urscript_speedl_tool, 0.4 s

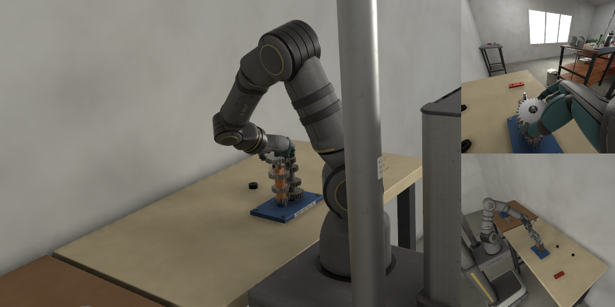R 64 478 1408, 1 71 70, 100 -1 -1, 37, tips 14 6 104, 12 72 105, 5 38 53. Base. Camera 624, -3 31 95, 99 11 0

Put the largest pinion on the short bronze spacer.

speedl(in_tool([-0.024, 0.000, 0.025, 0.00, 0.00, 0.00]), a=5)
rq_move(187)
set_thumb([-0.003, 0.000, 0.000])
set_index([0.000, 0.000, 0.000])
set_middle([0.000, 0.000, 0.000])
set_base([0.000, 0.000, 0.000])
